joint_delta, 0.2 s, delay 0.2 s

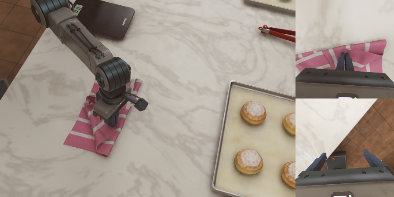R joints 48 0 68 0 -116 0, 724 -240 184, 0 0 -100, 0 -100 0, 110. L joints 30 8 71 5 -102 22, 646 329 16, -2 4 -100, 43 -90 -5, 2. Torso joints 916. Camera 1259 -33 990, -51 39 -77, 51 86 10

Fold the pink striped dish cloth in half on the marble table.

R500500501500500500500 L507494535494458505501
